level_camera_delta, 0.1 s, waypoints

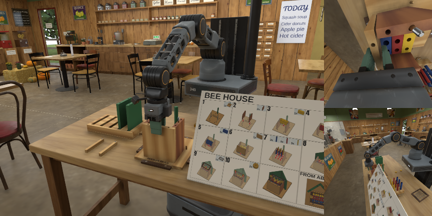R -23 334 732, 0 100 -1, 42 0 91, 22. Base. Camera 468, -1 33 94, 100 3 0

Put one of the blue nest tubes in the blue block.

R500453500500500499504 B500500500
